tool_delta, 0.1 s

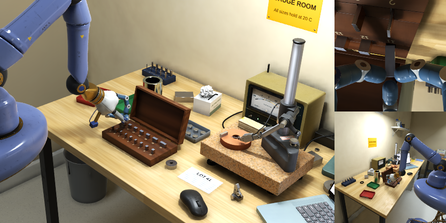R -122 880 1553, 61 68 41, -39 -19 90, 9, tips 0 -14 133, 13 7 133, -8 4 130. Base. Camera 942, 2 48 87, 100 -3 0

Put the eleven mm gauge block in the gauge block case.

R500500502500500500491t500503498i495495495m500500500 B500500500
